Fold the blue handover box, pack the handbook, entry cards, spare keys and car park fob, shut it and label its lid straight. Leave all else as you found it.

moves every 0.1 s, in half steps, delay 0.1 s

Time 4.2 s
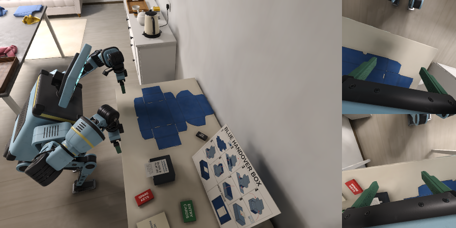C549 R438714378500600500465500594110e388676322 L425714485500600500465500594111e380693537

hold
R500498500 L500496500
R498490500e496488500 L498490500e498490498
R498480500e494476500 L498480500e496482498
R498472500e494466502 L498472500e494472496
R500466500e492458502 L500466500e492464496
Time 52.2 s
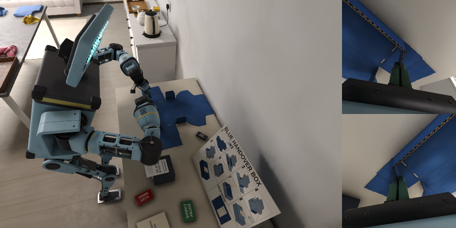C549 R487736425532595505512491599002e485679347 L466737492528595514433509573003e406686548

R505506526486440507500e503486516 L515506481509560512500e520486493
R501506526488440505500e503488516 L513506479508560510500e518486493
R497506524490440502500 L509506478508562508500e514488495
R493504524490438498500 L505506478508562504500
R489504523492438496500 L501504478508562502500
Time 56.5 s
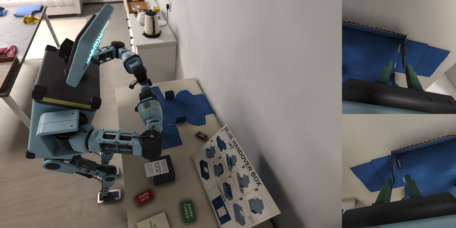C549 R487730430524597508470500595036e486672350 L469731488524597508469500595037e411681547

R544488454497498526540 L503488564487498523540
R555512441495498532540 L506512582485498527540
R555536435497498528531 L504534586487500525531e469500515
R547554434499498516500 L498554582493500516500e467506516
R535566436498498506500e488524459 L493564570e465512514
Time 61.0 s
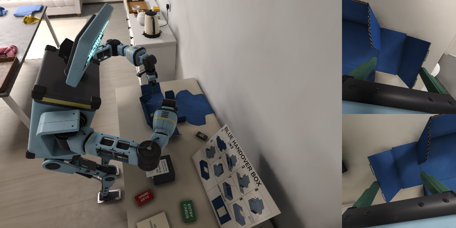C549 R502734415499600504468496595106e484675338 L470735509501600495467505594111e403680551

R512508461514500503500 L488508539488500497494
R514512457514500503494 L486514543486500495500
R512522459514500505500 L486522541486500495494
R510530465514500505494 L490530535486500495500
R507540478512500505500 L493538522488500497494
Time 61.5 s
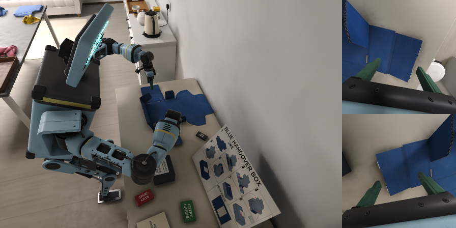C549 R506737405494598518468481593088e480678325 L467739520506598483468518593093e392680555

R505542488510500504494 L497540512490500496500e486506503
R502534496506500502500 L498534504492500498494e492504502
R500522496504500500494e498504494 L500522502
R500510498502500500500 L500510500498500498496
L500502500
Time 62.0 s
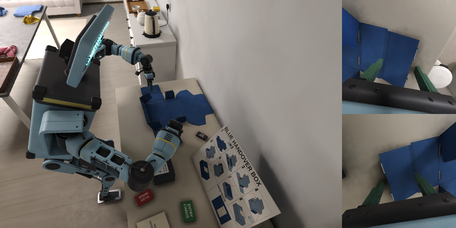C549 R507746402492597524469474591076e477683320 L466747522508597476468526591077e388682556

L500500500500500500500
L500500500
R500502502
R498500506 L502500496
R496498510 L504500490
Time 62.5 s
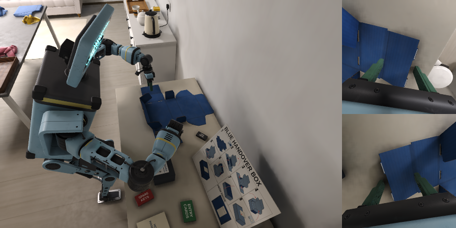C549 R507746403492597524469474591076e478683320 L466747522508597475469526591077e388682556

R495494514 L505494484
R495488516 L505488484
R495478516 L505480486
R497472514 L503472486
R493468520 L505466480
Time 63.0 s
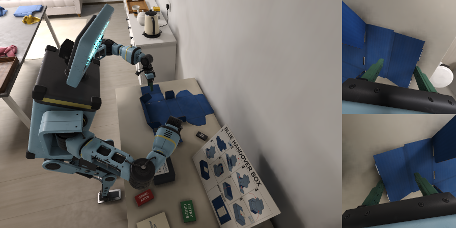C549 R506742406492597524469475592077e479682322 L467744519508597476468525591077e390682556

R491468524 L507468476
R489470531 L511470469
R489474533 L510474465
R488482537498500500500 L510482461502500502500
R488488537496500498500 L510490461504500502500
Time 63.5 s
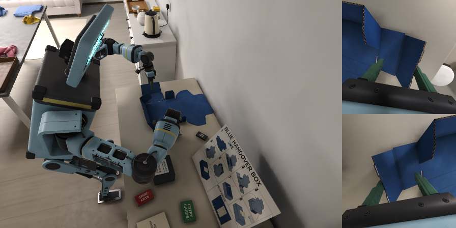C549 R503735412492597524469475592076e481679326 L469735512508597476468525591077e393680555

R491500530492500496500 L511500469508500502500
R495510520490500496460 L507510480510500504460
R498516506490500496460 L504516494510500504460
R502520496490500496460 L498520504510500504460
R504518492488500497460e502494510 L496518508512500503460
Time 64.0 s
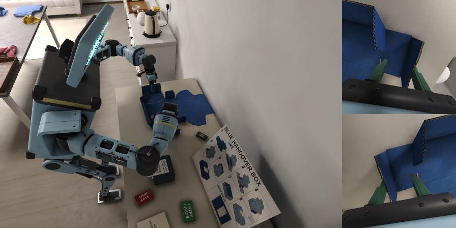C549 R502736417495599515468484593051e483678334 L471737507505599485467516593053e400681552

R504516490488500497460e505492514 L496518508512502503460
R504512490488500497471 L498516510512500503469
R504510490488500497500 L496510510512500503500
R500508496490500496500 L498506506510500504500e512492495
R500510500494500498500 L500508498506502504500
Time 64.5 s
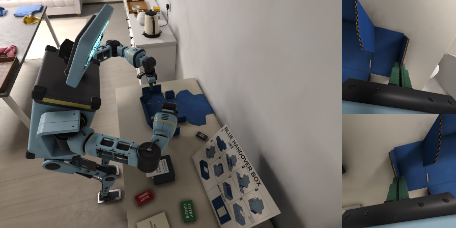C549 R503738414499600502468498595002e484677338 L470740511501600498467502594003e402681551

R500510500498500500500 L500508500
R500510498
L500508502
hold
hold
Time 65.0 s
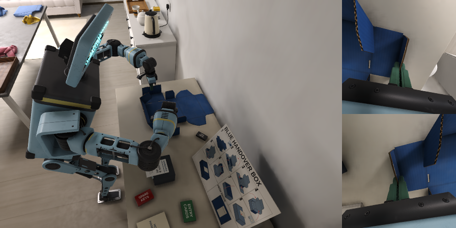C549 R503738414500600500468500595002e485676339 L470740511500600500467500595003e404680551

R500506500 L500504500
R500502500 L500500500
R498494502 L502492498
R498484504 L502482496
R498476508 L502476492
R496474510 L501474488
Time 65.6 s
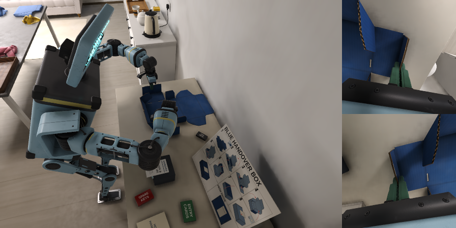C549 R503737414500600500468500595002e485675339 L470738511500600501467499595003e404680551

R495470514 L503472484
R493468520 L505470480
R491468526 L507468474
R491470530 L511470469
R490472537 L512472463
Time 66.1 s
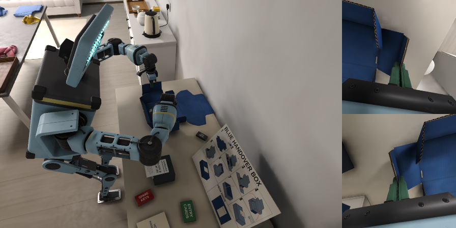C549 R502729416501600497468503595002e485672342 L471730508499600503467497594003e407677550

R488476543 L512478459
R486482545 L514484457
R486490547e503492528 L514490455
R486498547 L514496453492500498500
R486504545 L514502455e521498485
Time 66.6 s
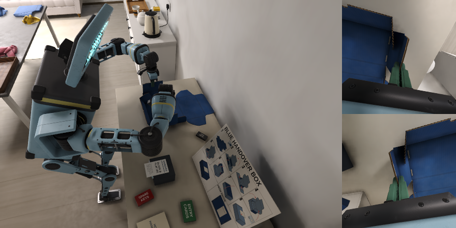C549 R499720425501600497468503595002e486667350 L474721499499600503467497594003e414675546

R488510543 L512510461
R490516535 L511516469
L505518482
R500522504 L502520496
R505526484 L495524516
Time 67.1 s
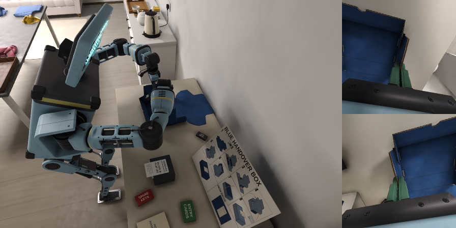C549 R496717433500600499468501595002e487666357 L476719492500600501467499594003e419673542

R511528469 L489526531
R512534463 L488532537
R512536465 L490536537
R511540469 L489538533
R509538476 L491536526
